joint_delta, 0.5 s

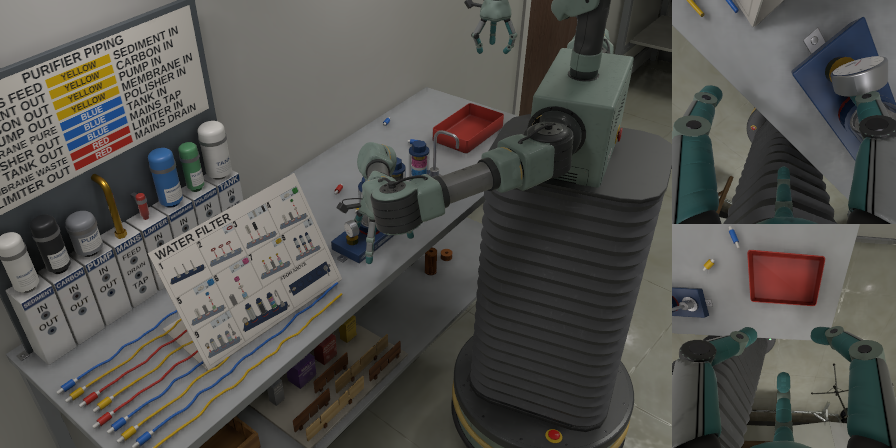R joints 135 77 -110 114 -124 138 -63, 352 -431 1127, 0 0 -100, -67 -75 0, 70, tips 0 -43 147, 37 21 147, -37 21 146. L joints 86 56 -100 118 -127 94 12, 422 270 884, 0 0 -100, 92 -40 0, 142, tips 0 85 145, 71 -41 147, -71 -41 146. Torso joints 376. Base. Camera -179 1556 2017, 39 -69 -60, -89 -45 -6

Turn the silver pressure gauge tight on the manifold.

R498499500497501498500501t500500500i500500500m500501500 L503513498446518491440500t500494502i500500500m500501501 B500500500
